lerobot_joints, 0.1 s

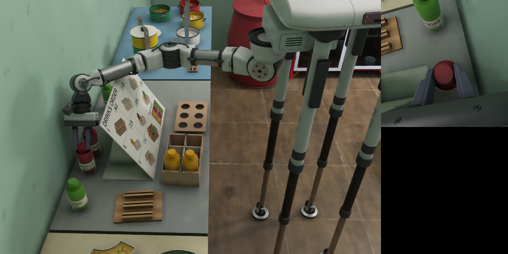R joints 31 85 -86 62 -68 70 -56, 907 135 125, 7 57 -82, 99 -12 0, 31. Torso joints 635. Base. Camera 563 1164 1065, -3 -76 -65, -100 7 -3
{"j1.pos": 30.5, "j2.pos": 84.5, "j3.pos": -85.6, "j4.pos": 62.5, "j5.pos": -68.4, "j6.pos": 70.1, "j7.pos": -56.3, "grip.pos": 28, "t1.pos": 634.6, "forward.pos": 0.0, "left.pos": 0.0, "turn_left.pos": 0.0}

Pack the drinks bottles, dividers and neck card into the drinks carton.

{"j1.pos": 30.6, "j2.pos": 85.0, "j3.pos": -85.3, "j4.pos": 62.7, "j5.pos": -68.2, "j6.pos": 70.4, "j7.pos": -56.0, "grip.pos": 20, "t1.pos": 634.6, "forward.pos": -0.2, "left.pos": 0.0, "turn_left.pos": 0.0}
